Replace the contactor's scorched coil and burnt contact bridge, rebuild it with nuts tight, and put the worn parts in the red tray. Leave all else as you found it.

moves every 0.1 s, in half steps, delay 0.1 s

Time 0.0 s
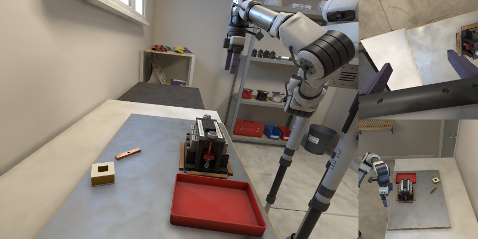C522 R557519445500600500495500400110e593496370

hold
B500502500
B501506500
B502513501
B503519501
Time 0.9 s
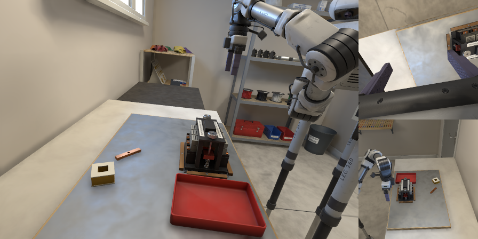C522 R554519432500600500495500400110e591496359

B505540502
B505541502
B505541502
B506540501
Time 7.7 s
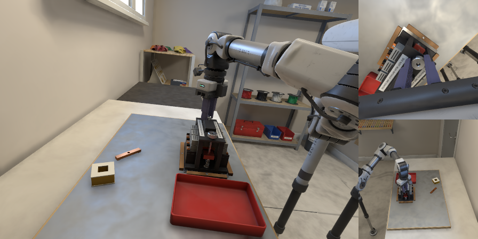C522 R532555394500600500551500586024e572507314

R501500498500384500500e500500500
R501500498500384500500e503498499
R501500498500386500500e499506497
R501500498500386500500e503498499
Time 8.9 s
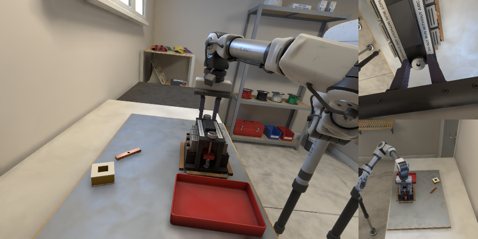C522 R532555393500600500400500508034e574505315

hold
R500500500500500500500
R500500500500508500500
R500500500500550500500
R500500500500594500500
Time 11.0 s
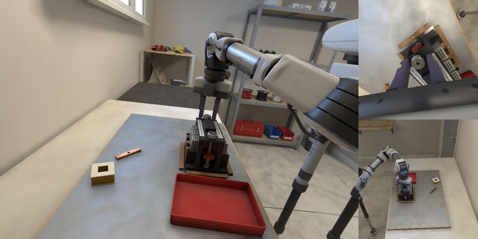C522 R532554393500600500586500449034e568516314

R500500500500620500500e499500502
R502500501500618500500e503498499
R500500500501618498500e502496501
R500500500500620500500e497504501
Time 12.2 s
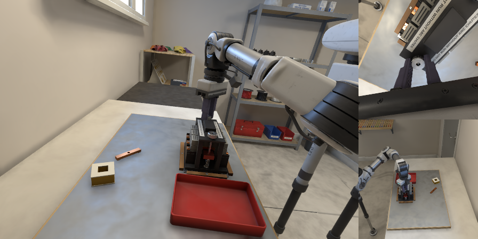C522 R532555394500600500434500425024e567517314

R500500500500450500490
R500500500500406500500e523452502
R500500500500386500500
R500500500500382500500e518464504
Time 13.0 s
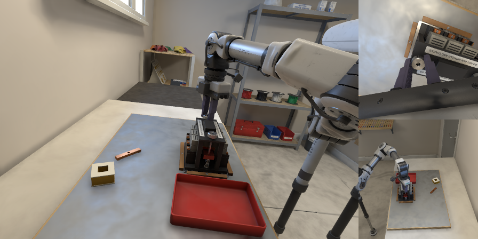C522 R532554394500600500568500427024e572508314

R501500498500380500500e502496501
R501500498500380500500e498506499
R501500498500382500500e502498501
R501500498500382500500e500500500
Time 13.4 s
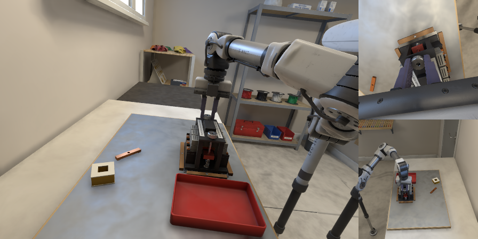C522 R532554394500600500600500507024e572507314

R501500498500380500500e498502499
R501500498500380500500e500500500
R501500498500380500500e498506499
R501500498500380500500e502498501
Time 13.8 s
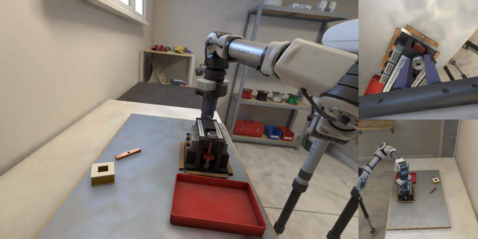C522 R532554394500600500557500582024e572508314

R501500498500380500500e504494500
R501500498500380500500e501502498
R501500498500380500500e499506497
R501500498500382500500e500500500
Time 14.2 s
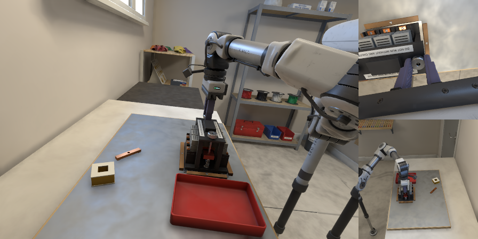C522 R532554394500600500483500598024e572507314

R500500500500382500500e500500500
R500500500500380500500e500500500
R500500500500380500500e500500500
R500500500500388500510
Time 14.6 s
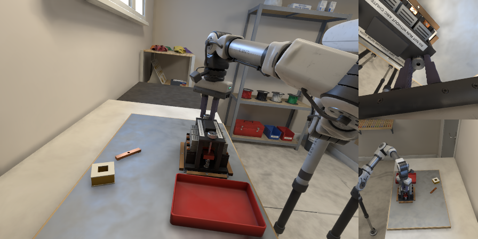C522 R532554394500600500408500538024e572507314

R500500500500430500500e512478503
R500500500500474500500
hold
hold
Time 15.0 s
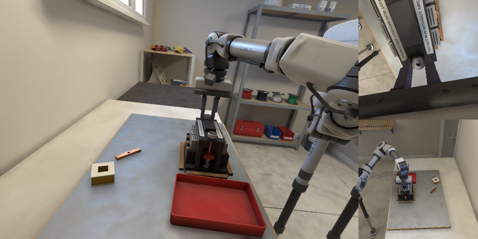C522 R532554394500600500400500507024e574504315

hold
hold
hold
R500500500500510500500
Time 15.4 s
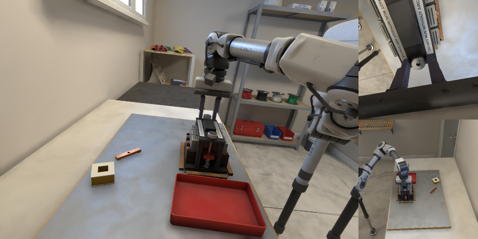C522 R532554394500600500400500508034e574504315

R500500500500550500500
R500500500500594500500
R500500500500614500500e470556498
R500500500500618500500
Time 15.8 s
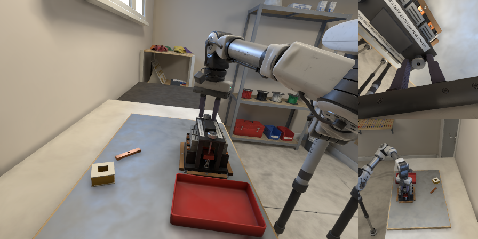C522 R532554394500600500421500561034e570512314

R500500500500620500500e487524501
R500500500499620502500e500498500
R500500500499620502500e500498500
R500500500500620500500e502496501
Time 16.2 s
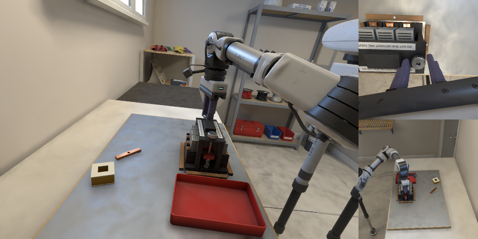C522 R532554394500600500499500600034e568516314

R500500500500618500500e497506501
R500500500500618500500e500502500
R500500500500620500500e500500500
R500500500498620499500e497502501
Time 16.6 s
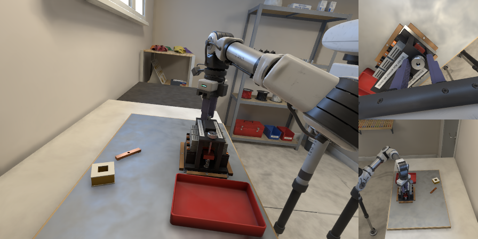C522 R532554394500600500569500572034e568516314

R500500500500620500500e500500500
R500500500500618500500e503496499
R501500498500618500500e502496501
R500500500500620500500e502496501
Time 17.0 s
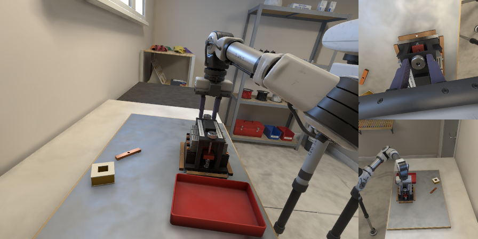C522 R532554393500600500598500480034e568516314

R500500500500620500500e497504501
R500500500498620499500e499498502
R500500500498620499500e497502501
R500500500500618500500e500500500
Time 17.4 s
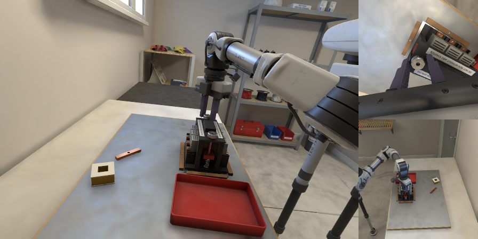C522 R532554393500600499546500411034e568516314

R500500500500618500500e500500500
R500500500500620500500e497504501
R500500500500620500500e500500500
R500500500500612500478e497504501
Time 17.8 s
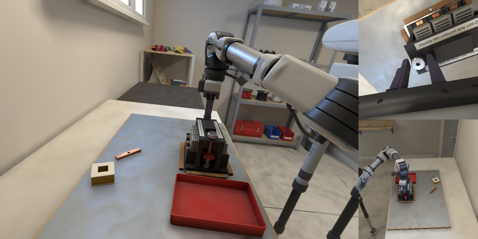C522 R532554394500600500460500408034e568516314

R500500500498570499500
hold
R500500500500504500500
hold
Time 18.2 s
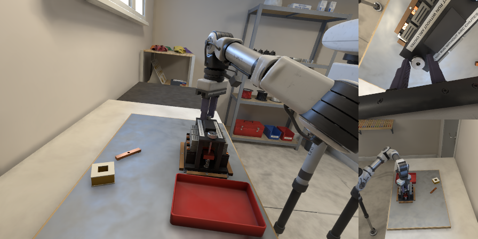C522 R532554394500600500433500425024e567517314

hold
hold
hold
R500500500500450500500
R500500500500400500500e524452500
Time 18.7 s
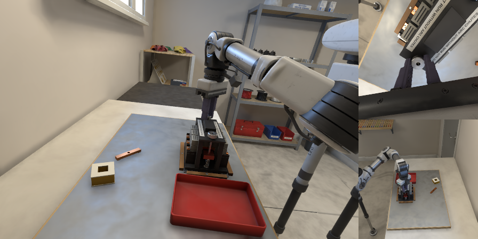C522 R532554394500600500444500417023e568516314

R500500500500382500500
R501500498500380500500e522464501
R501500498500380500500e511484500
R500500500500380500500e503498499
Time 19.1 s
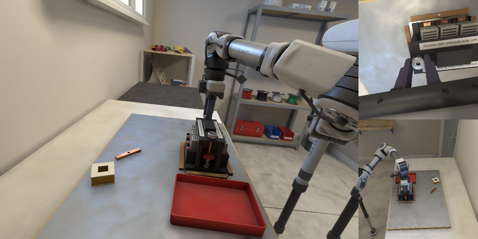C522 R532554394500600500519500402023e572508314

R500500500500380500500e501500498
R500500500500382500500e503496499
R500500500500382500500e501502498
R500500500499380502500e496508498
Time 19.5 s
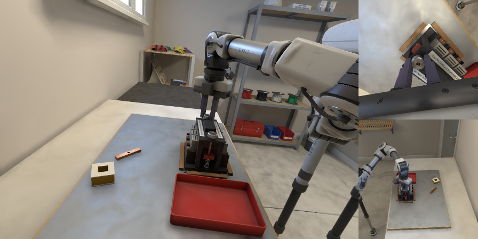C522 R532554394500600500588500453023e572507314

R500500500499380502500e503498499
R500500500500380500500e503496499
R500500500499380502500e501500498
R500500500499382502500e503496499
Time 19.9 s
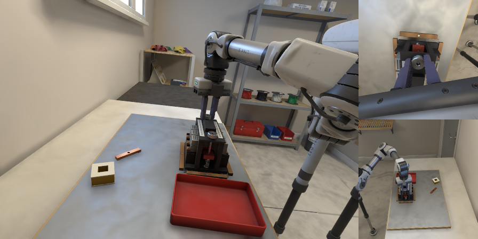C522 R532554394500600500592500540023e572507314

R500500500500382500500e501500498
R500500500499380502500e500500500
R500500500499380502500e502498501
R500500500500380500500e498506499
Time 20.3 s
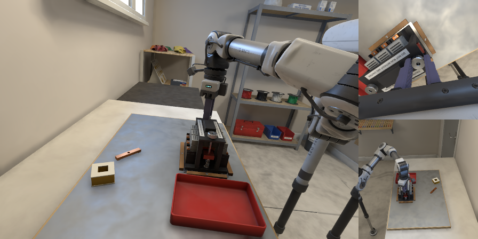C522 R532554394500600500527500596023e572507314

R500500500500380500500e502496501
R500500500500380500500e502494501
R500500500500380500500e498504499
R500500500500382500500e498504499
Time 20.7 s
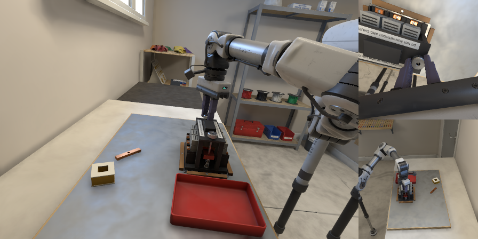C522 R532554394500600500433500574023e572507314

R500500500500382500500e500500500
R500500500500388500510e510482502
R501500498500428500500
hold
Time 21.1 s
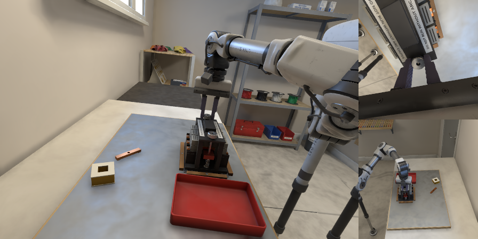C522 R532554394500600500400500510023e574505315

hold
hold
hold
R499500502500508500500
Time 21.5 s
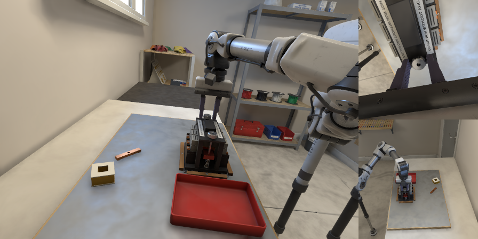C522 R532554393500600500400500508033e574504315

R499500502500550500500
R500500500500594500500
R498500499500614500500e469558497
R500500500500618500500e474548499
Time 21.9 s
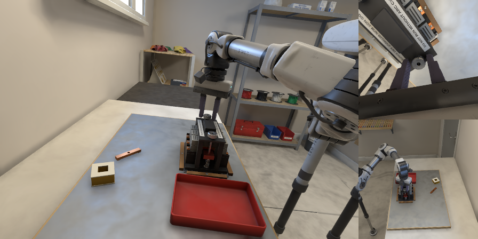C522 R532554393500600500415500552033e572509314

R500500500500620500500e487524501
R500500500500620500500e497502501
R500500500500620500500e497504501
R500500500500620500500e502496501
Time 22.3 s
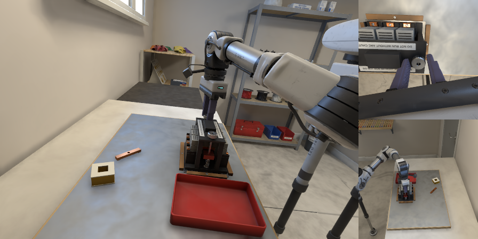C522 R532554393500600500487500599033e568515314

R500500500500620500500e497504501
R500500500500618500500e501500498
R500502500500618500500e500500500
R500500500500620500500e500500500
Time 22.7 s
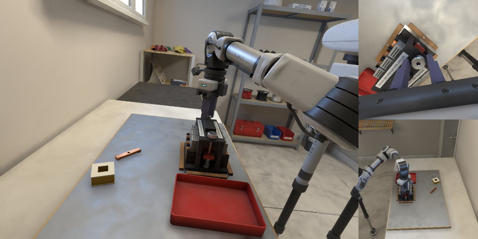C522 R532554393500600500577500564033e568516314

R500500500500620500500e503496499
R500500500500618500500e500500500
R500500500500618500500e500502500
R500500500500620500500e499500502
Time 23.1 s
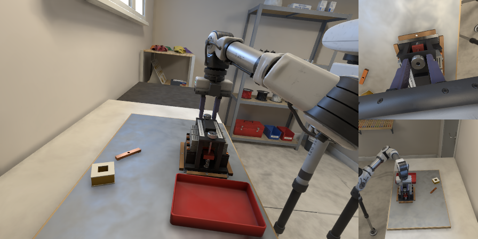C522 R532554393500600500600500492033e568516314

R500500500500620500500e497504501
R500500500500620500500e500500500
R500500500500620500500e504492500
R500500500498620499500e500498500
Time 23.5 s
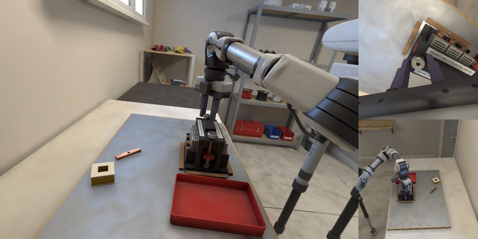C522 R532554394500600500546500411033e568515314

R500500500498618499500e499496502
R500500500500618500500e497504501
R500500500500620500500e500500500
R500500500500612500478e495510502
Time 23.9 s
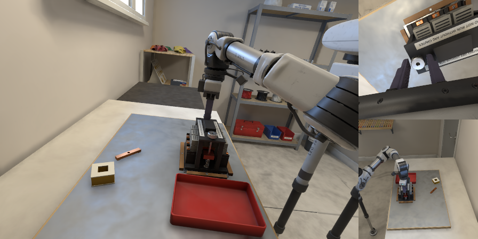C522 R532554393500600500470500405033e568516314

R500500500500570500500
hold
hold
hold
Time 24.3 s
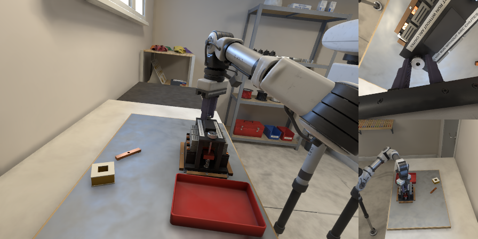C522 R532554394500600500434500425024e567518314

hold
R500500500500492500490
R500500500500452500490
R500500500500406500500
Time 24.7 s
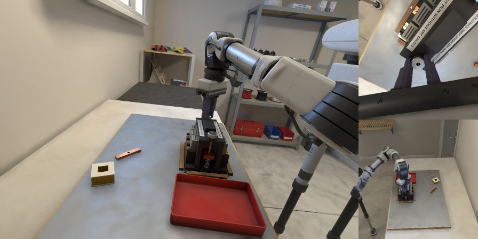C522 R532554394500600500446500416023e568516314

R500500500500384500500e530442502
R500500500500382500500e521458503
R500500500500382500500e512476503
R500500500500380500500e502494501
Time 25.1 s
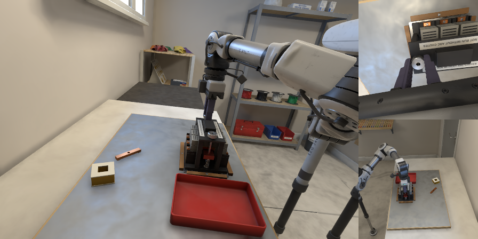C522 R532554394500600500529500404023e572507314

R500500500500380500500e500502500
R500500500500380500500e502498501
R500500500500380500500e500500500
R500500500500380500500e501500498
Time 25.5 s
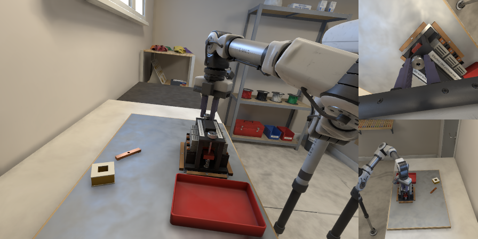C522 R532554394500600500593500463023e572507314

R500500500500382500500e501498498
R500500500500382500500e499504497
R500500500500380500500e503498499
R500500500500380500500e503498499
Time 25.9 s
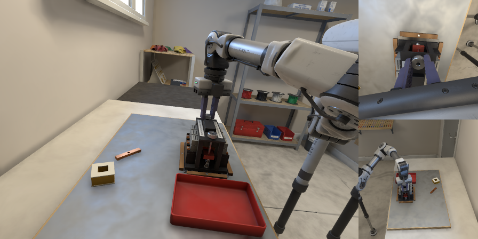C522 R532554394500600500587500549023e572507315

R500500500499380502500e499504497
R500500500499380502500e498504499
R500500500500380500500e500500500
R500500500500380500500e503498499
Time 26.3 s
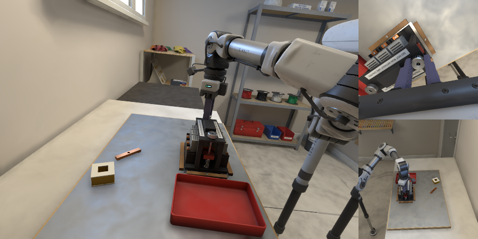C522 R532554394500600500516500599023e572507314

R501500498499382502500e504494500
R500500500500382500500e500500500
R500500500500380500500e496506500
R500500500500380500500e502496501
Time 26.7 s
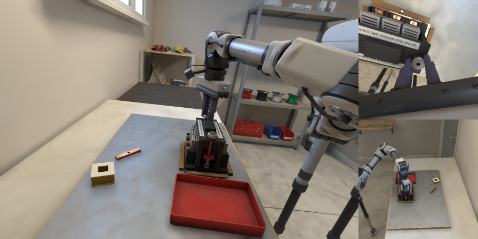C522 R532554394500600500433500575023e572507314

R500500500500380500500e502496501
R500500500500388500510e507486503
R500500500500430500500
R500500500500474500500
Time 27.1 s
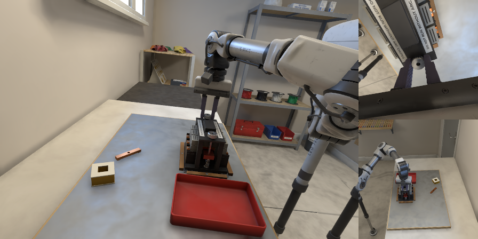C522 R532554394500600500400500510023e574505315

hold
hold
hold
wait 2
R500500500500550500500
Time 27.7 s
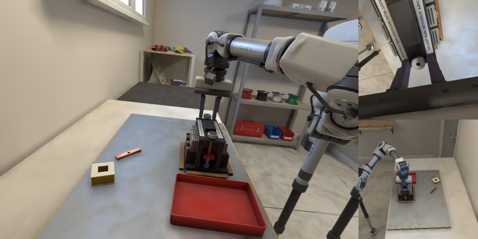C522 R532554394500600500400500508033e574504315

R500500500500600500500
R500500500500618500500e467560496
R500500500500618500500e475548498
R500500500500620500500e488522501
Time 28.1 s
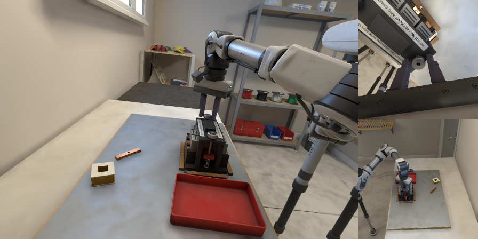C522 R532554394500600500428500570033e568515314

R500500500500620500500e497504501
R500500500500620500500e497502501
R500500500500618500500e500498500
R500500500500618500500e502494501
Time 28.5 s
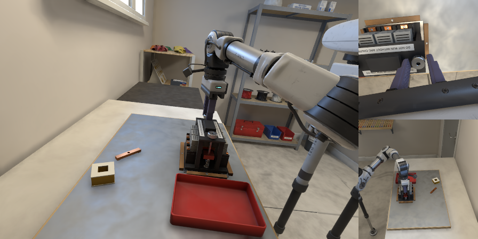C522 R532554394500600500510500600033e568516314

R500500500500620500500e500500500
R500500500500620500500e503498499
R500500500500620500500e498506499
R500500500500618500500e500500500
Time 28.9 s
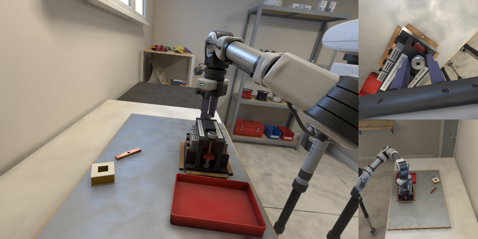C522 R532554394500600500584500555033e568516314

R500500500500618500500e498504499
R500500500500620500500e500500500
R500500500500620500500e500500500
R500500500500620500500e500500500
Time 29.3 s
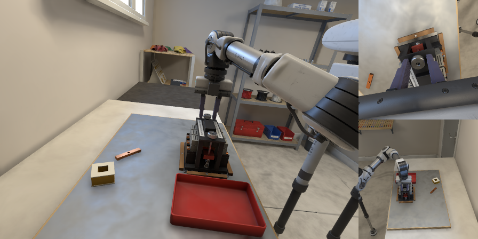C522 R532554394500600500598500480033e568516314

R500500500500620500500e502496501
R500500500500618500500e502496501
R500500500500618500500e497504501
R500500500500620500500e500500500
